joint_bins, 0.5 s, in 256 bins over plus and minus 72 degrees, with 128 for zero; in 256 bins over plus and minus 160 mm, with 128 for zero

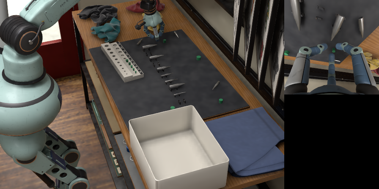R joints -23 56 68 -7 37 -50, 614 270 77, 21 6 -98, 19 98 10, 27, tips 0 -21 147, 19 11 147, -18 11 146. Torso joints 282. Base. Camera -45 -1430 1151, 25 74 -62, 94 -34 -3

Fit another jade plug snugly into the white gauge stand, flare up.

129 158 67 138 162 98 48 128 128 128 128 128 128 128 128 128 128 128 128 128
